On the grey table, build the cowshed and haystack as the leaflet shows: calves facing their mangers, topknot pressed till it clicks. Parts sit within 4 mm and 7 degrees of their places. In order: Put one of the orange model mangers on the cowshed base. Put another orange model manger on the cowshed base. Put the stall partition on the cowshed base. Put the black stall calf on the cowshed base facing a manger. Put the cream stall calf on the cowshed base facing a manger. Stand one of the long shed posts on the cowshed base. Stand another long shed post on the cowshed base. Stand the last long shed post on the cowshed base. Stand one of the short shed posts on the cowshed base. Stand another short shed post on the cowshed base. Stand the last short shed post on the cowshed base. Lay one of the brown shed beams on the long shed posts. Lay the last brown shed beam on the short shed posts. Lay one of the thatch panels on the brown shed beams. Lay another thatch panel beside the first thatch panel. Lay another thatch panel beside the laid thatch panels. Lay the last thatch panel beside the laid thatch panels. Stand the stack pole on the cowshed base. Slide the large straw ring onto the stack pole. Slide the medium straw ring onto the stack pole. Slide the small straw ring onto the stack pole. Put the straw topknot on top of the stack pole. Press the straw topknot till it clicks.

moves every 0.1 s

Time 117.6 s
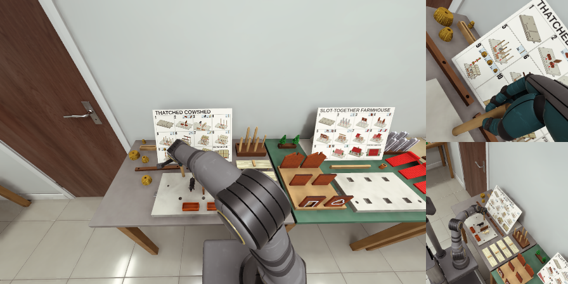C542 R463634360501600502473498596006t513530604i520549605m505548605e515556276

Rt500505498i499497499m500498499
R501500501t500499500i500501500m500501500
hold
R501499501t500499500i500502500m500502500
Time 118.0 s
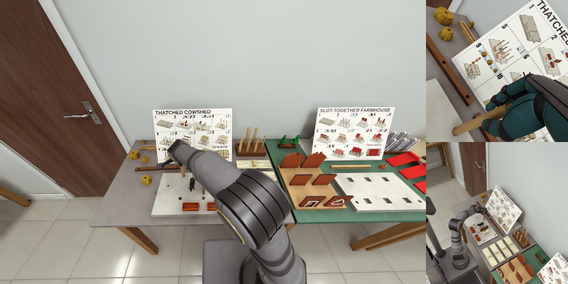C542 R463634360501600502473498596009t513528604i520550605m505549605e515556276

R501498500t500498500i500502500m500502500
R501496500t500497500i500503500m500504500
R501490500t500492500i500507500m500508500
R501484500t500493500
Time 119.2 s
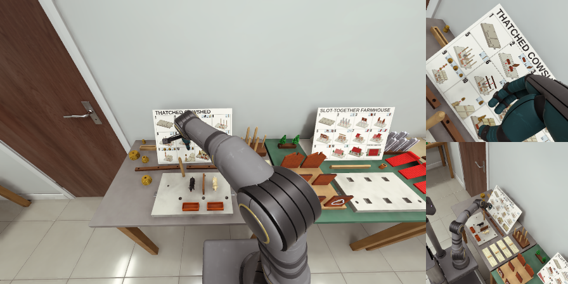C542 R476611368501600502480499598027t513520604i520559605m506559605e523553275

R567502542500511501500
R567503542500511501500
R567503542500511500500
R567503543500511500500
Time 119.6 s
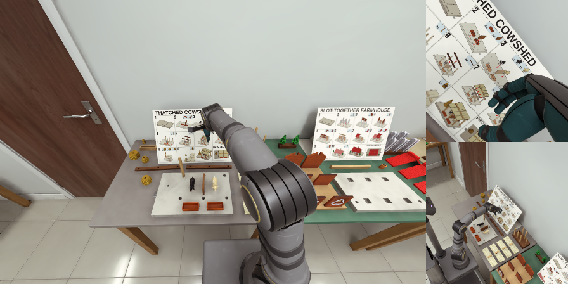C542 R497612382500600501492499600027t513520604i520559605m506559605e525554280

R567503543500512500500
R567503542500512500500
R567503542500512500500
R567503542500511500500
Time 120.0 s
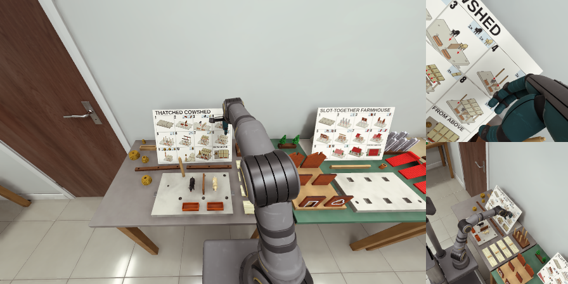C542 R519613395500600501506499600027t513520604i520559605m506559605e525557289

R566503542500511500500
R566504542500511500500
R564504540500511500500
R560504538500510500500
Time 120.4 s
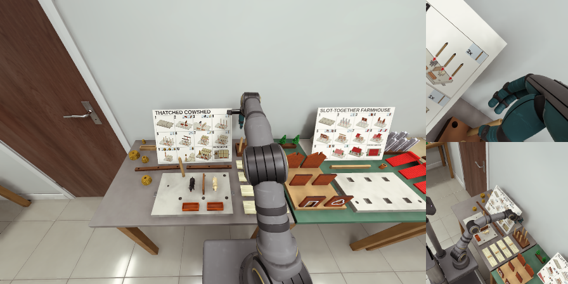C542 R540614409500600500518500598027t513520604i520559605m506559605e529565303

R548503530500508500500
R535502521500506500500
R519501512
hold
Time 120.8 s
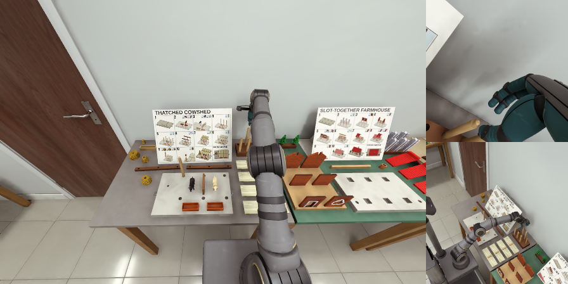C542 R551615416500600499524501597027t513520604i520559605m506559605e535574312

hold
R501499500
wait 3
R500506500
R500513500
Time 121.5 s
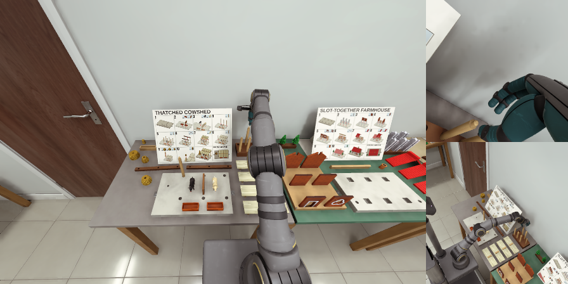C542 R551615416500600500525500597027t513520604i520559605m506559605e535574313

R500524499
R500531499e492501500
R500535499
R500535500t500502500i500498500m500498500
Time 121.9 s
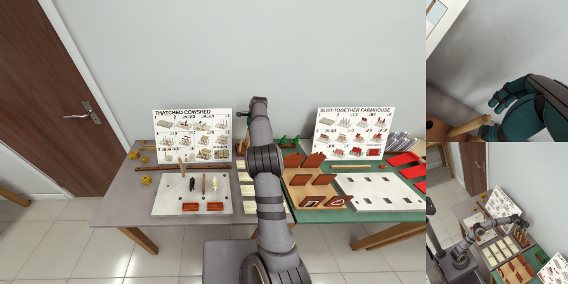C542 R551624416500600500524500597027t513520604i520559605m506559605e533575313

R501531500i500499500m500499500
R501525500t500507499i500497500m500497499
R500516500t500503500i500496500m500496500
Rt500503500i500496500m500495500
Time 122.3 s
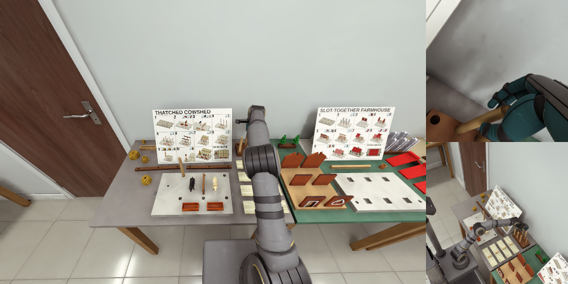C542 R551633416500600500524500597019t513524604i520556605m506556605e532576313

Rt500502501i500496500
Ri500496500m500495500
Rt500503500i500496500m500495500
Rt500504500i500495500m500495500
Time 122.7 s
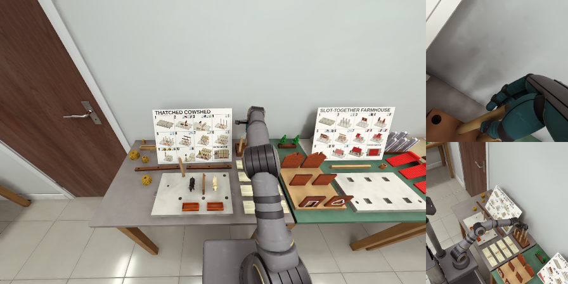C542 R551634416500600500524500597012t513526605i520551605m506551605e532576314

Rt500505500i500495500m500495500
Rt500501500i500495500m500495500
Rt500503499i499499499m500499499
R501500500t501509497i499497498m499498498
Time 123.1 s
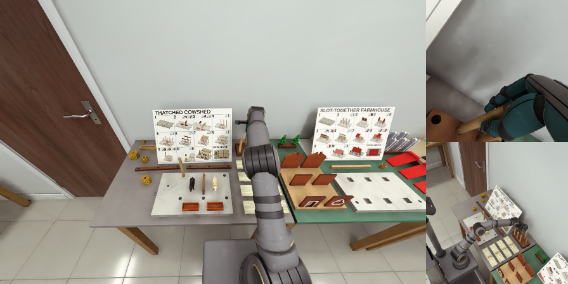C542 R551634416500600500524500597009t513526605i520548606m506547606e532576314

Rt501515495i499496498m499496497
Ri499495498
Ri499493498m500494498
hold
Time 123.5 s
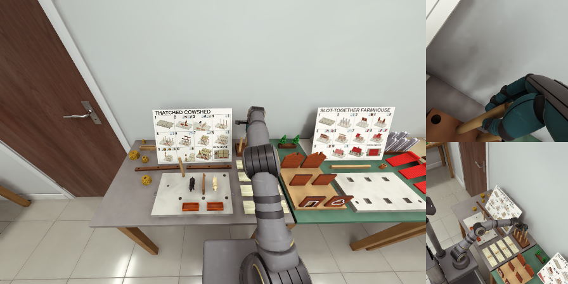C542 R551634416500600500524500597006t513530604i520549605m505547605e532576314

hold
R500491500
R500481500
R501466500
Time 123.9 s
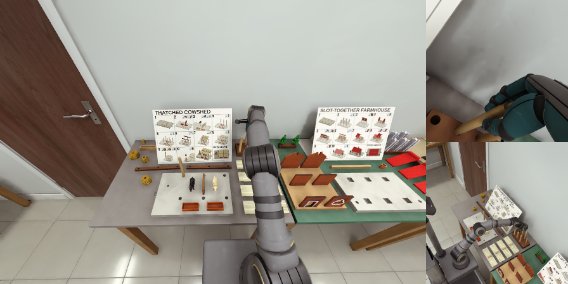C542 R551632416500600500524500597006t513529604i521549605m506547605e532576313

R501453500
R501440499
R500430498
R496425493501498500500
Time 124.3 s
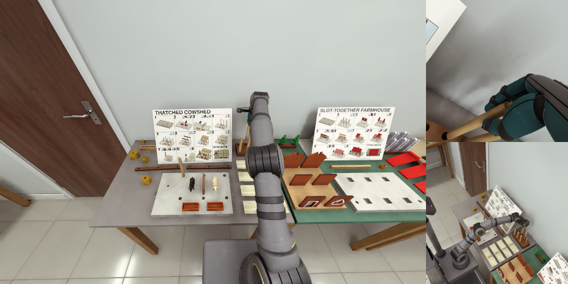C542 R551614416500600500524500597006t513529604i521549605m506547605e535575313

R489427486501495501500
R476445474502493501500
R464465463502491501500
R453485453502490501500
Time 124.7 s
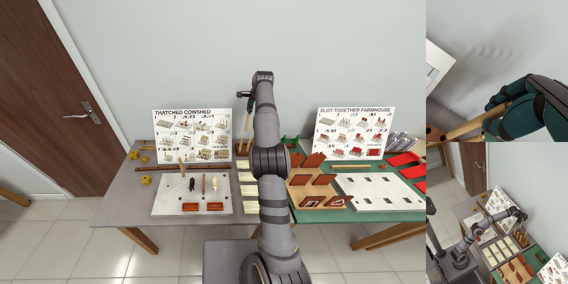C542 R545595409499600502518498598006t513529604i521549605m506547605e534568307

R447496447502490501500
R444504444501490501500
R443509444501491500500
R443516446500491500500
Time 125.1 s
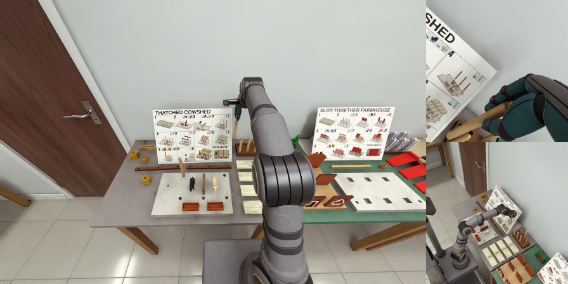C542 R527594392498600504507496600006t513529604i521549605m506547605e530554286

R444523448500493500500
R445530451500494499500
R446534453499495499500
R447536454499496499500
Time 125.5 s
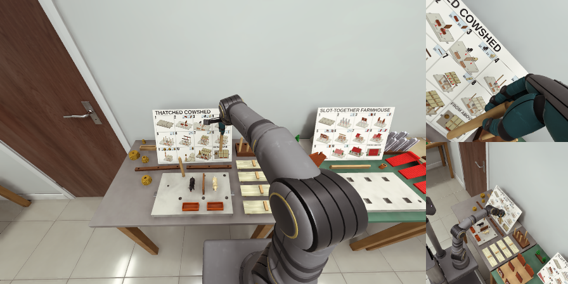C542 R509603376499600505500495600006t513529604i521549605m506547605e534550272

R448538456499497499500t502512496i498492497m499494497
R454543462499499499500
R462549470499500499500
R475547481
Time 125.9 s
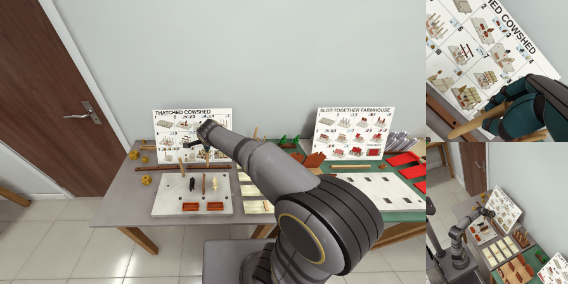C542 R493616363500600504498496600005t513529604i521549605m505546605e534550269

R487540490
R496526496499500500500
hold
hold
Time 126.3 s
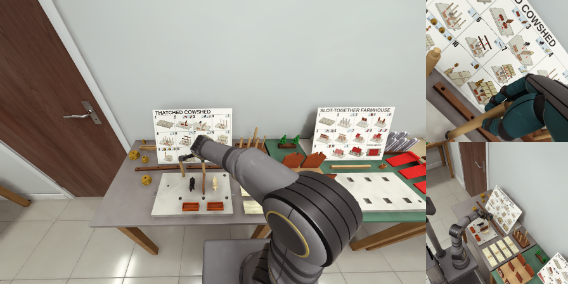C542 R489627360501600504498497600005t513529604i521549605m505546605e531550271

hold
hold
R500500501
R499500502
R499501502
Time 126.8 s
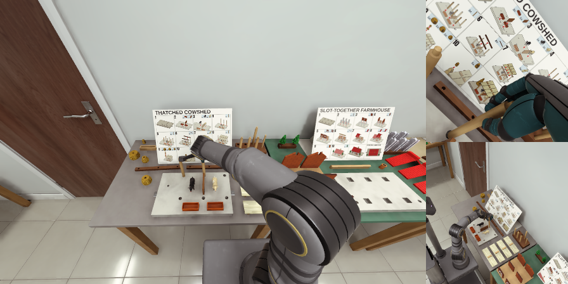C542 R489627360501600503498497600005t513529604i521549605m505546605e531550271

R500503502t502512496i497492497m500496498
R500504501
R501506501
R501506501
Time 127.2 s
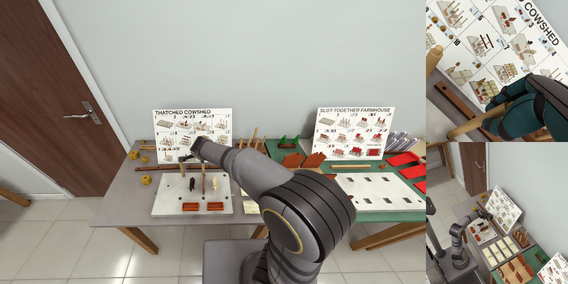C542 R489629360501600503498497600006t513529604i520549605m505546605e530551272

R501507501
R501507500
R500499500
R500499501
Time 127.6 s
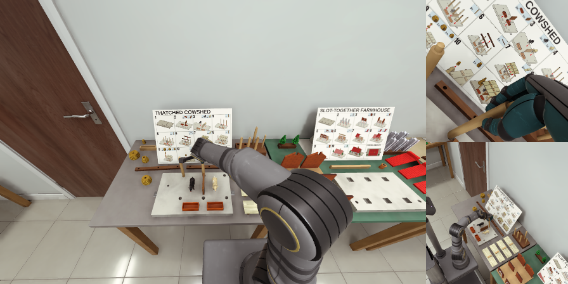C542 R489630361501600504498496600005t513529604i520549605m505546604e530551272

hold
hold
hold
hold
R500498500
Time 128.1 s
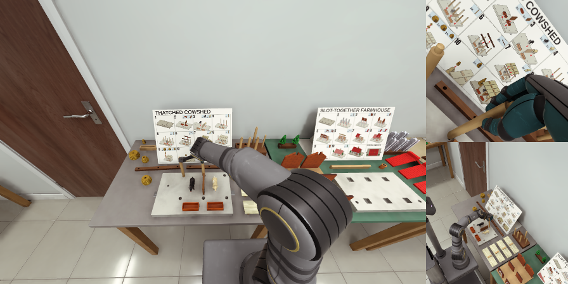C542 R489629361501600503498497600006t513529604i520549605m505546604e530551272

R500496500
Rt501512496m500497499
hold
hold
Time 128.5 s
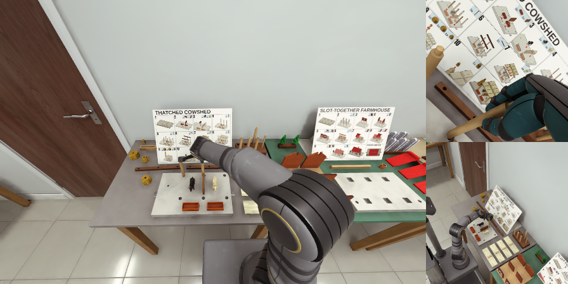C542 R489628361501600503498497600006t513529604i520549605m505546605e530551272

hold
R502499501
R503498501
R504498501
R504500501
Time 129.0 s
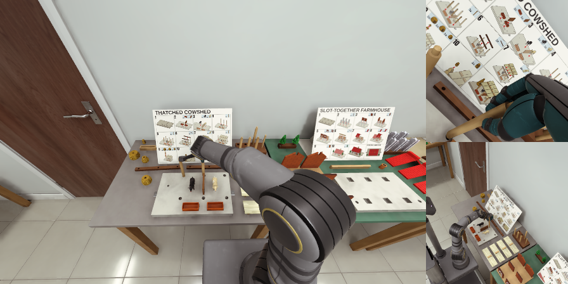C542 R489628361501600503498497600006t513529604i520549605m505546605e530551272

R502503501
R501506501
R501507500t500512496
R501507500
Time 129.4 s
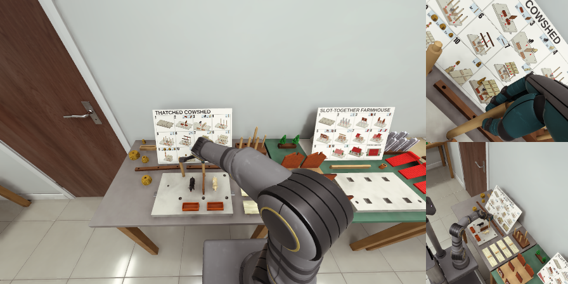C542 R490630361501600503498497600006t513529604i519549605m505546605e530551272

R501507500
R501506500
R501506499501500500500
R501505499
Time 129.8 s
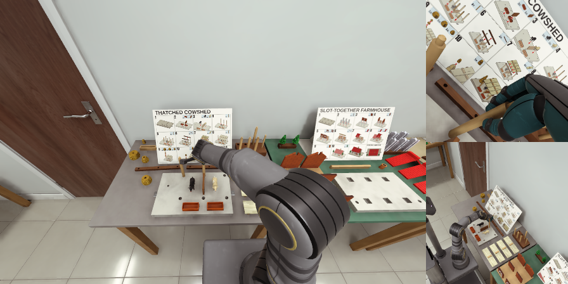C542 R490632361501600504498496600006t512529604i519549605m505546605e529551273

R501505499501501500500
R501505499
R501505499
R500503500501500500500
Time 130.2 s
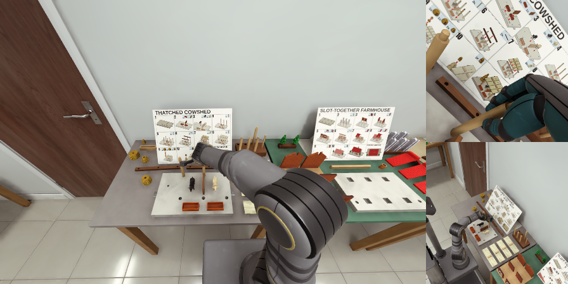C542 R490634360501600504499496600006t512529604i519549605m505546605e529551273

hold
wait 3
R501500500t500506498i499495498m500499499
R501501500t501500500i500499500m500499500
R501500500t500499500i500501500m500501500
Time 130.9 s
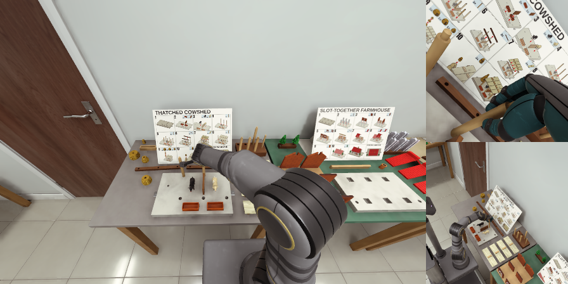C542 R490634360501600505498495600007t513528604i520550606m505546605e529551273

Rt500498500i500502500m500502500
R501498501t500498500i500502500m500503500
R501496501t500498500i500503500m500504500
R501491501t500493500i500508500m500511500
R501484500t500494500i500507500
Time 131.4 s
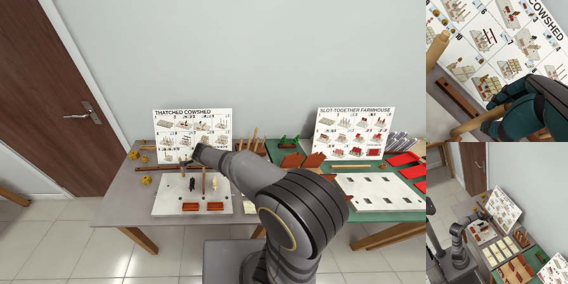C542 R490633360501600505499495600015t513525604i520554606m505551605e529551273

R501473500
R501462501
R503452502
R508447506500501501500t500499500
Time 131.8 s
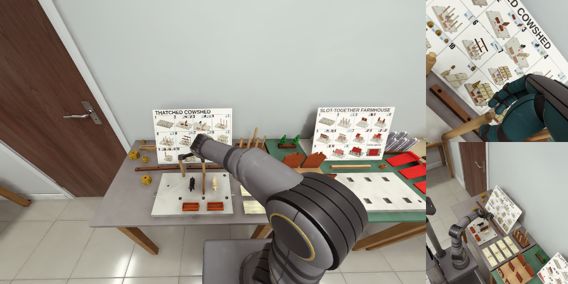C542 R490622360501600505499495600026t512521604i520559606m505559605e533550270

R524458518499503501500
R541473531499504501500
R554489542498505500500
R560498546499506500500
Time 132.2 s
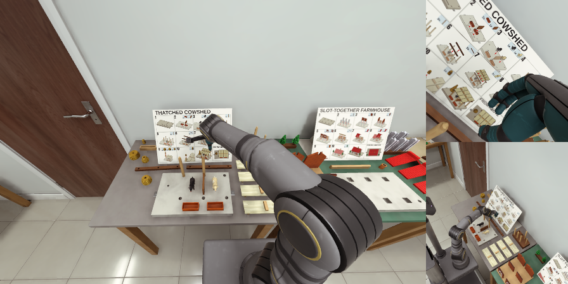C542 R500611368500600504502496600026t512520604i520559606m505559605e535550270

R562502547499506500500
R562503547499507500500
R562504547499506500500
R563504548500506500500
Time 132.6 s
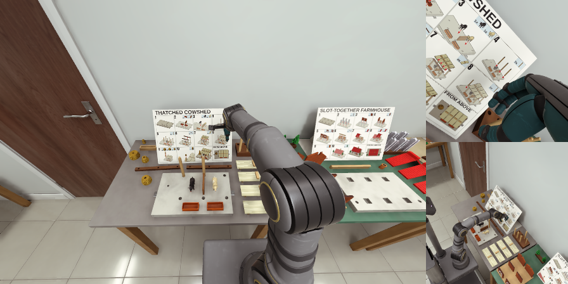C542 R520612383500600502510498600026t512520604i520559606m505559605e531552280

R563504548500506500500
R563504547500506500500
R562504547499507501500
R561504547499507501500
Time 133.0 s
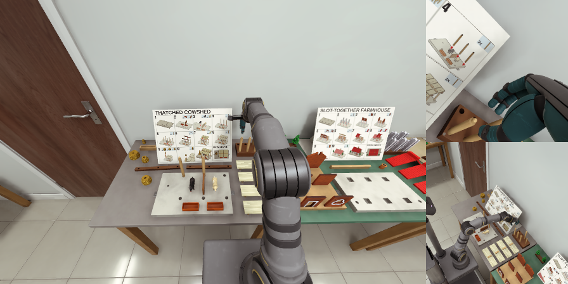C542 R540613399500600501516499599026t512520604i520559606m505559605e532559294

R560504545499506500500
R556503542500505500500
R545502533500504500500
R532501524
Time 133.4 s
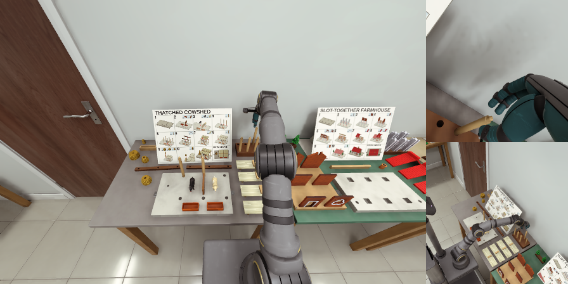C542 R558615412500600499523501597026t512520604i520559606m505559605e539571310

R518501513501502500500
R508500506
hold
hold
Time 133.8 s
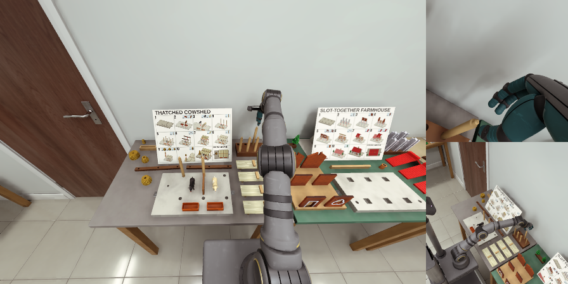C542 R563615416500600500524500597026t512520604i520559606m505559605e542575313

hold
R500505501
R500513501
R499524500
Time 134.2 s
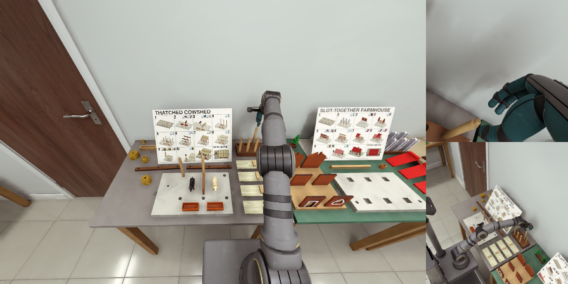C542 R562617416500600500525500597026t512520604i520559606m505559605e541575314

R500531500
R500535499
R500535500t500502500i500498499m501498500
R500531500t501503499i500497499m500499500
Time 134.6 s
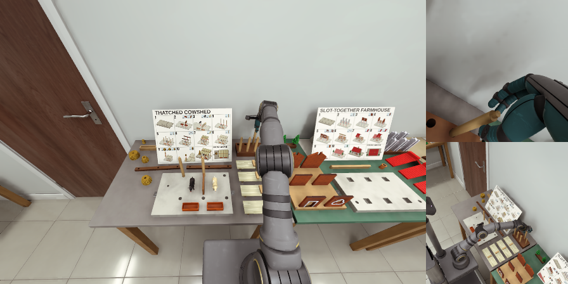C542 R562628416500600500524500597025t512521604i520558605m505558605e540575314

R500524500t500502500i500497500
R500515500t500504500i500496500m500496500
hold
Rt500503500i500495500
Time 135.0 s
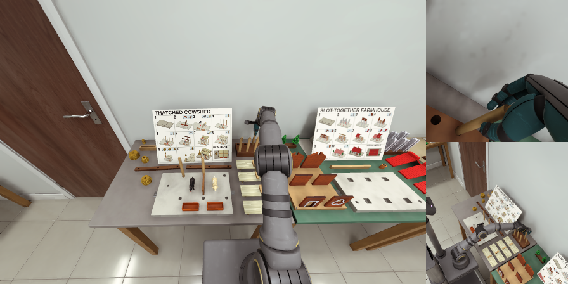C542 R562634416500600500524500597017t513524604i520554605m505554605e540576314

Rt500503500i500496500m500496500
R501500500t500503500i500496500m500496500
Rt500503500i500495500m500496500
Rt500503500m500496500
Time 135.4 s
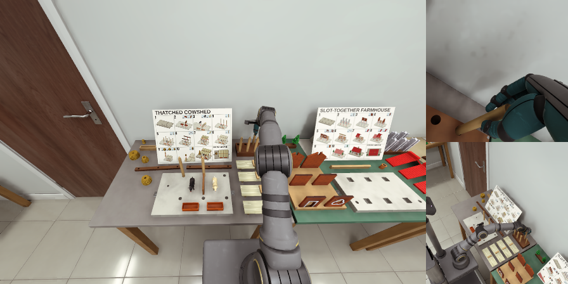C542 R562634416500600500524500597010t513527604i520549605m505550605e540576314

Rt500504500i500495500m500496500
Rt500499500i500501500m500496500
Rt500503499i500498499m500500499
Rt501509497i499496498m500498498
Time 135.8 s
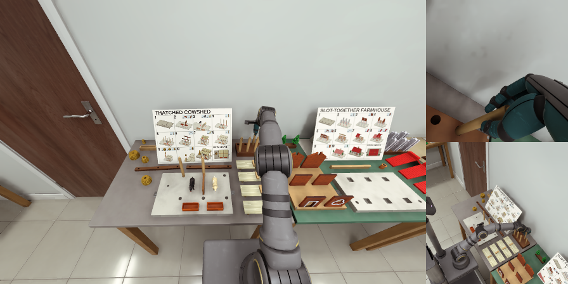C542 R562634416500600500524500597009t513527604i520548605m505549605e540576314

Rt501513496i499494498m500497498
Rt501509498i499495499
Rt501508498
Ri499495498
Rt501509497
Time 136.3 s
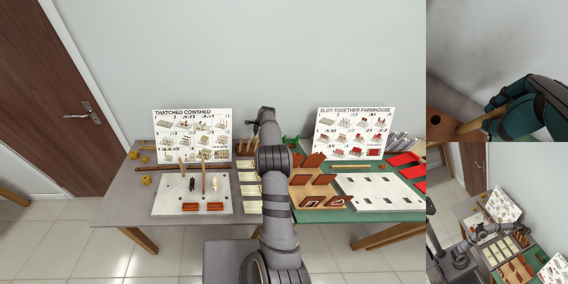C542 R562634416500600500524500597007t513529604i520547606m506549605e540576314

hold
Rm499496498
Rt501509497i498495498
hold
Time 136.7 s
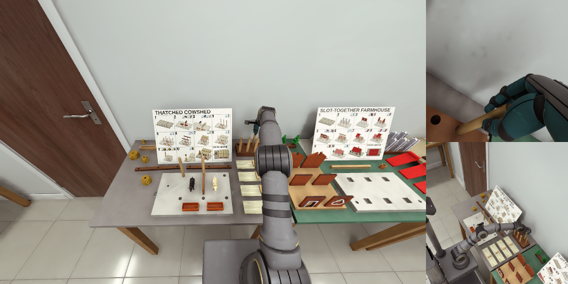C542 R562634416500600500524500597006t513529604i520547605m505549605e540576314

R500495500t501510497i498494498m500495498
R500486500
R500472500
R501457500
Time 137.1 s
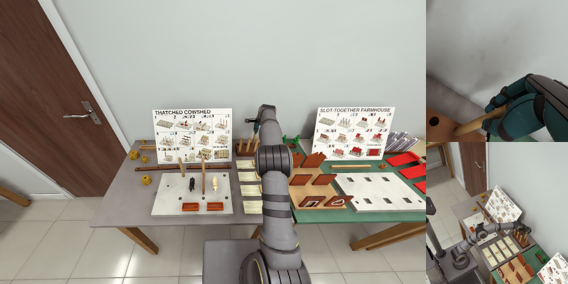C542 R562630416500600500524500597006t513529604i520547605m505548605e540576314

R501442500t501511496
R501429500
R497423495500499500500
R490424487500498500500t501511496
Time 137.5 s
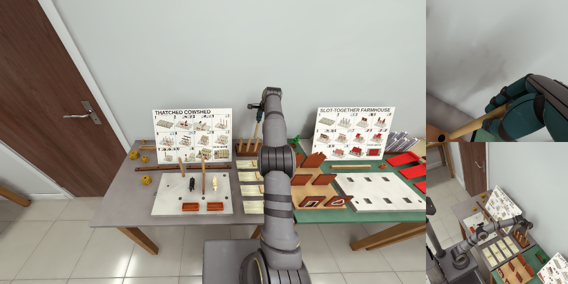C542 R562609416500600500524500597006t513529604i520547605m505548605e543577314

R482437477500497500500
R475459470500496500500
R471478465500496500500
R467491461500495500500
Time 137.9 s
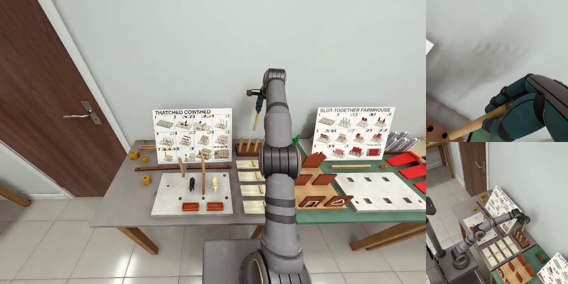C542 R555593408500600501521499598006t513529604i520547605m505549605e540568307

R461497452500494500500
R454502444500492500500
R450510439500491500500
R449520438500491499500
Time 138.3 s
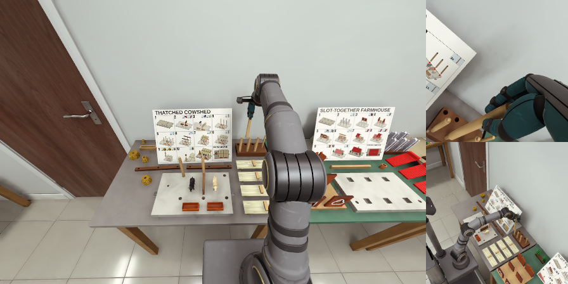C542 R541593391500600502513498599006t513529604i520547605m505549605e535554286

R450530439500492499500
R451536441500492500500
R452541443500492500500
R456546448499493500500
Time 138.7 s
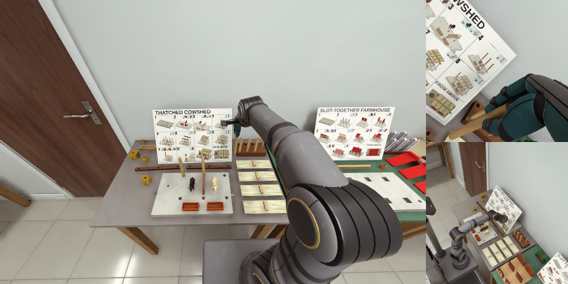C542 R525603372501600503504497600006t513529604i520547605m505549605e539549268

R466555459499494500500
R477560472499496500500
R488554485
R495541494
